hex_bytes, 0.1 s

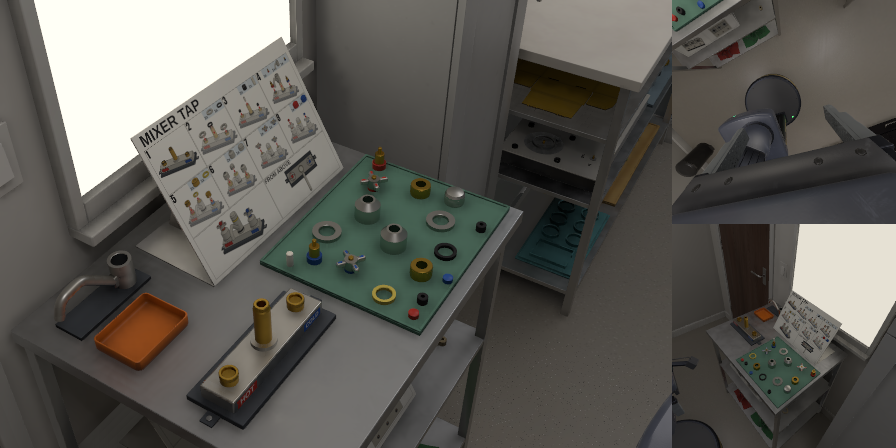R 580 701 1007, 0 100 0, 64 0 77, 110. Base. Camera 1917, 1 65 76, 100 -1 0

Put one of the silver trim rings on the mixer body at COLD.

8018008008008027FF000800800800
